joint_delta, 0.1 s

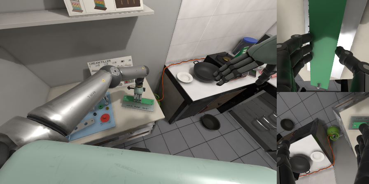R joints 170 46 -146 117 -84 46 47, 409 -344 1360, 0 0 -100, 0 100 0, 126, tips 0 -75 145, 23 74 147, 0 74 147, -23 74 147. L joints 81 -9 -132 36 -66 35 -43, 578 53 899, -24 2 -97, 97 -8 -24, 43, tips 0 33 145, 23 -28 147, 0 -28 147, -23 -28 147. Torso joints 889. Base. Camera 130 6 1607, 60 6 -80, 10 -99 0

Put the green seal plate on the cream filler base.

Rt500500500i500500500m500500500r500500500 L493488481473504520494485t500486497i500508498m500507498r500507498 B500500500
